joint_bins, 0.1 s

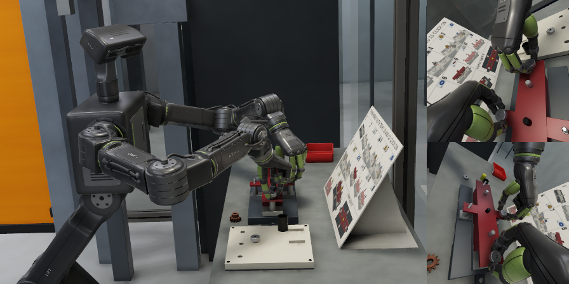R joints 85 49 -80 105 89 -59 -2, 487 -118 86, 0 0 -100, 53 85 0, 16, tips 15 31 124, 24 63 125, 6 63 125, -10 40 61, -21 39 55. L joints 72 23 -60 91 66 -75 8, 538 7 89, 1 1 -100, -62 79 0, 16, tips 15 -31 124, 24 -63 126, 6 -62 124, -9 -40 61, -21 -40 54. Torso joints 389. Base. Camera 525 -1689 703, -12 95 -28, 99 10 -7

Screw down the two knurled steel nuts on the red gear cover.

120 125 136 139 97 112 178 4 128 128 128 128 128 128 128 128 128 128 128 128 128 128 127 130 123 130 111 150 122 82 4 128 128 128 128 128 128 128 128 128 128 128 128 128 128 127 129 128 128 128
